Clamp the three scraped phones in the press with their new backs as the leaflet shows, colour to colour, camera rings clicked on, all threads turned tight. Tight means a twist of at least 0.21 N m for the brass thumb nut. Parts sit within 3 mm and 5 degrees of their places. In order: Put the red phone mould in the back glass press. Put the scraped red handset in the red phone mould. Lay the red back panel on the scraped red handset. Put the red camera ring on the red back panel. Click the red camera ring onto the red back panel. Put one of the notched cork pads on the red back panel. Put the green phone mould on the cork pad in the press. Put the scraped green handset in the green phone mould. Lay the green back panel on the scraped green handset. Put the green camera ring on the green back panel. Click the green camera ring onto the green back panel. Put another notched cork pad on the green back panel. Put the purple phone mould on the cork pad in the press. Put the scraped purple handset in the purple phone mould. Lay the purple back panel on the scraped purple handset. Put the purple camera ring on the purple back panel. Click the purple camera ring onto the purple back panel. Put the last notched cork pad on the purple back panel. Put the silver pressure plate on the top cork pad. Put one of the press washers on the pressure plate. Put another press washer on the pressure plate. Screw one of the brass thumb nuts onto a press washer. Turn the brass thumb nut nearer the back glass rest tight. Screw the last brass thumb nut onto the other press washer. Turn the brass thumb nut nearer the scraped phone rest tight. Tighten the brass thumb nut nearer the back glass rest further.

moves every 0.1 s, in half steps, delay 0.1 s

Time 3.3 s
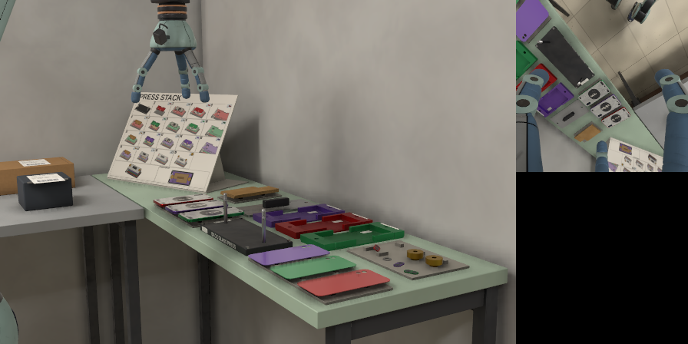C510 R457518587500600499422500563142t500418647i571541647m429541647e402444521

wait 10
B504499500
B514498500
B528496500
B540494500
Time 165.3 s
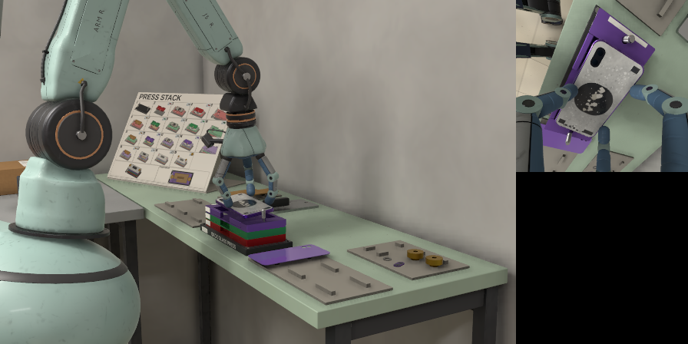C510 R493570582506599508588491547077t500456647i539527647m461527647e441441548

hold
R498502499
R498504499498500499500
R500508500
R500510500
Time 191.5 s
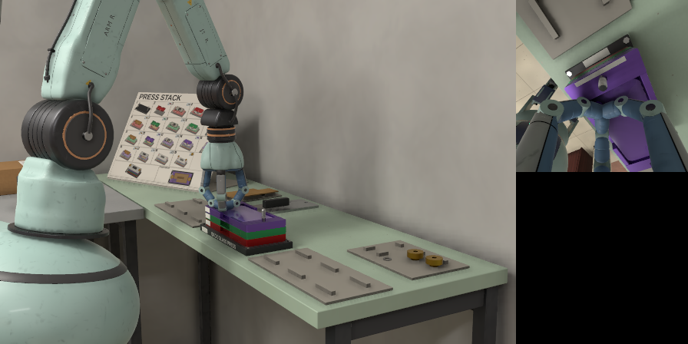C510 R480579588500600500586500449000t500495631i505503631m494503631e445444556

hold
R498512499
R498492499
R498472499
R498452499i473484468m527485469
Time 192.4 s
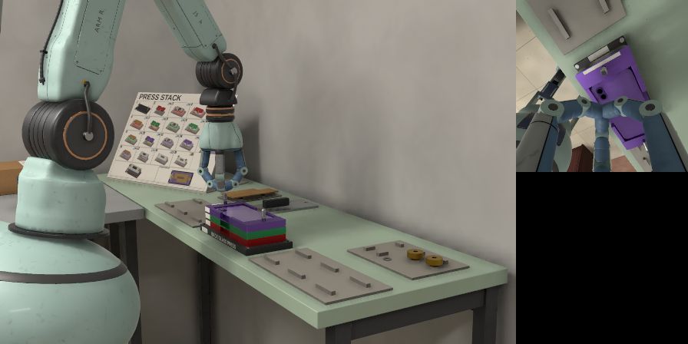C510 R479568588500600500586500449000t500495632i505503632m494503632e438441549

hold
R500500500t500518484i476486473m524487474
R499498502t500515486i479488477m521488478
R501492509t500503497i490495493m510495493
R503486522500502500500t500474512i518512511m482512511
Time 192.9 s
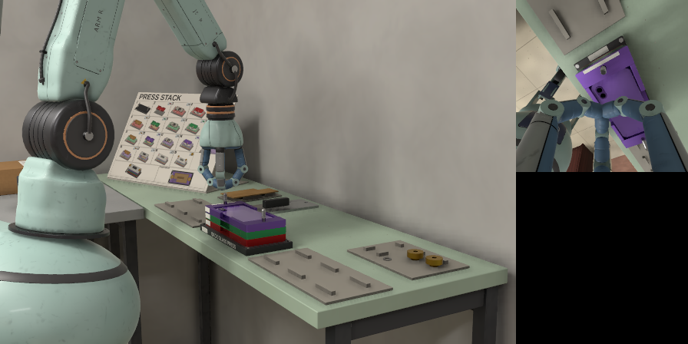C510 R480568588500600499586500449000t500495632i505503632m494503632e437440549

R507488545500506500500t500453515i539524514m460525515
R512494568500508500500t500459512i542526512m459525512
R515498588500510500500t500473503i530518505m470517505
R514500598500514500500i514508500m487507500
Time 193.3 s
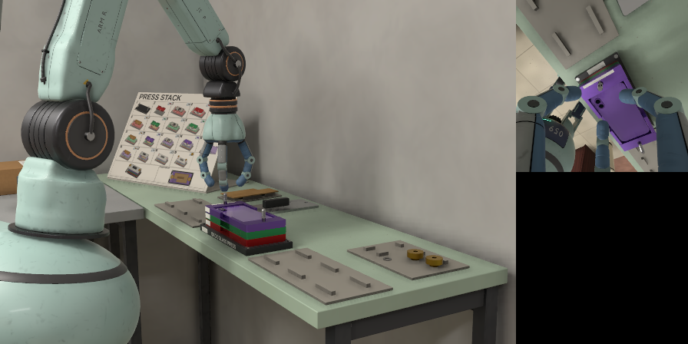C510 R481565598500600499584500445071t500455647i536522646m464522647e440442552

R515502601502514501500i505502500
R517500602502514501500t500497500
R517500602502516501500
R516500603501516498500t500499500i500499500
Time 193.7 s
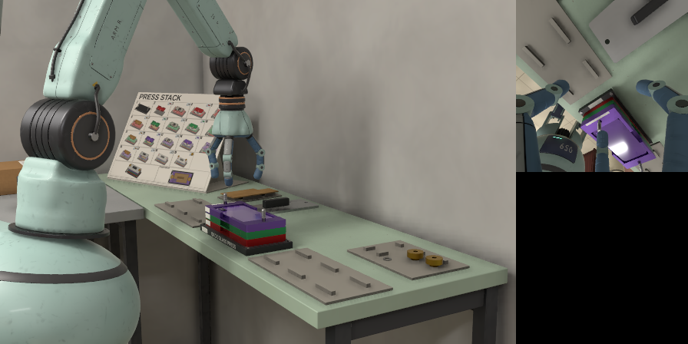C510 R484565617500600499579500438097t500445646i549529647m451529647e446448565

R515500601501516498500m500499500
R516502599502516501500t500501500i499499500
R517506602502516501500
R517510602503516499500m501499500
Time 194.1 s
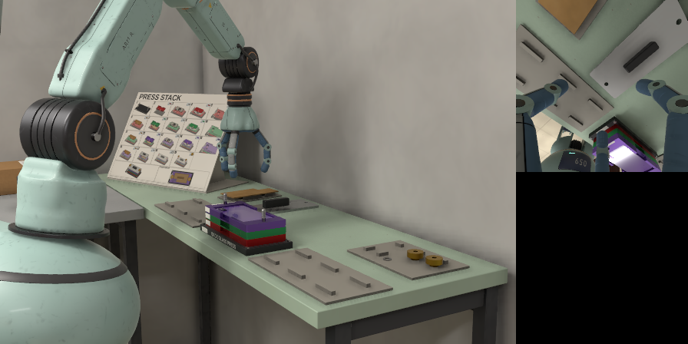C510 R488565642500600499569499428098t500443647i549529647m451529647e451458578

R514522596503514499500
R514536592501514498500
R513548588500512500500
R513554577502510501500
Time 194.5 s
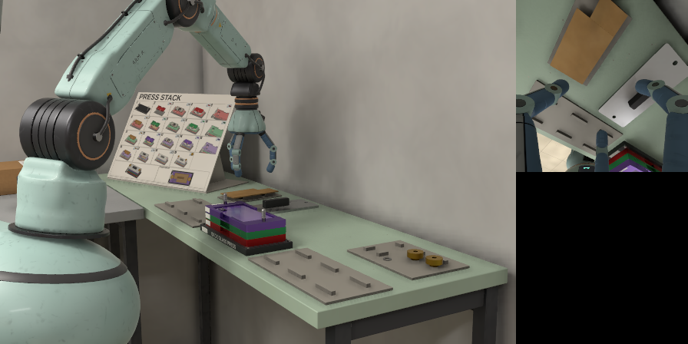C510 R492570663500600498560499420097t500444647i549528647m451528647e455473593

R511548559503508499500
R507536541
R505520523
R503508510
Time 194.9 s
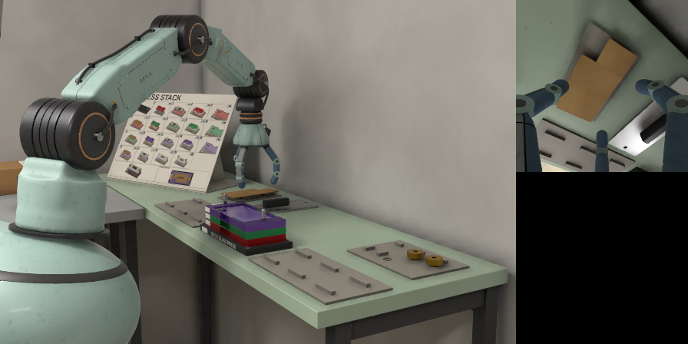C510 R494579676500600498556499417097t500444647i549528647m451528647e458490603

R501502503
hold
hold
hold
R499510502500502500500
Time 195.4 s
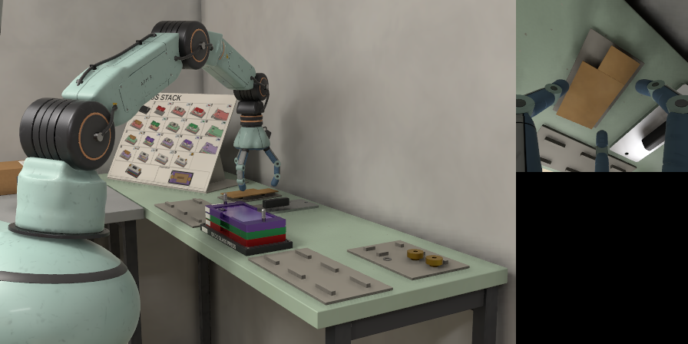C510 R494581678500600499556499417097t500444647i549528647m451528647e458492604

R499520504
R499522502500502500500
R500520500
R500512500
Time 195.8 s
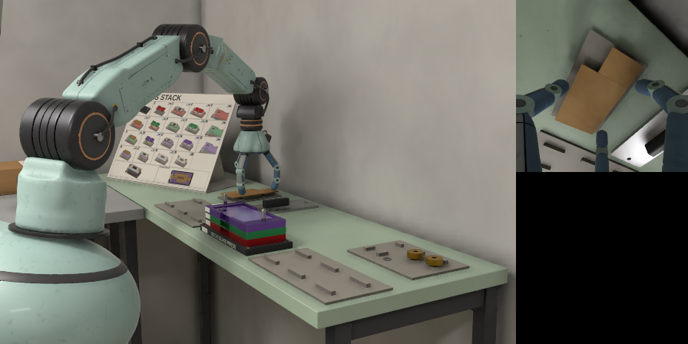C510 R494585679500600499555499416097t500444647i549528647m451528647e458494605

hold
hold
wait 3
Rt500511500i493496500m507496500
hold
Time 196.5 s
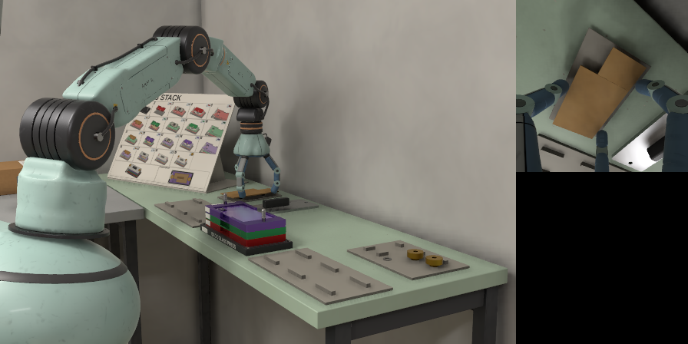C510 R494586679500600499554499416096t500444647i548528647m452528647e458495605

Rt500511500i493496500m507496500
Rt500511499i493495500m507495500
Rt500511499i494495500m507495500
Rt500511498i494494499m506494499
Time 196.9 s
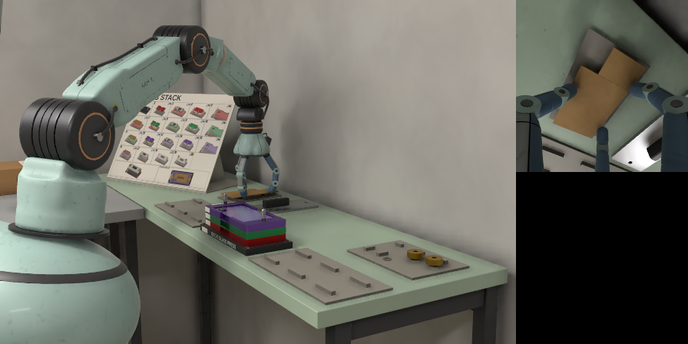C510 R494586679500600499554499416079t500455647i541525647m459525647e458494605

Rt500512498i495493499
Ri496493499m503494499
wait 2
R500494500
R500484500
R500468500
R500460500
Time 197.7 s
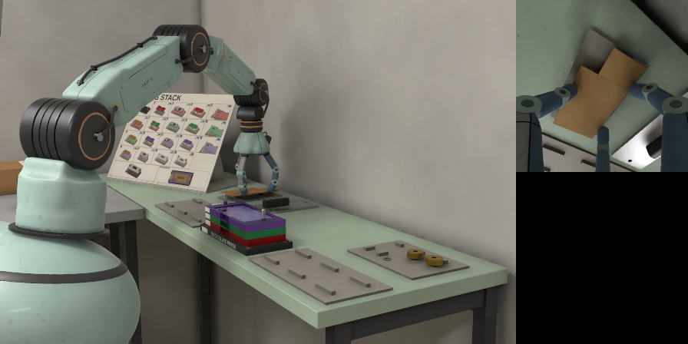C510 R494585679500600499554499416078t500456647i541526647m460525647e458494605

R500458500
R500462500
R498478499
R500494500
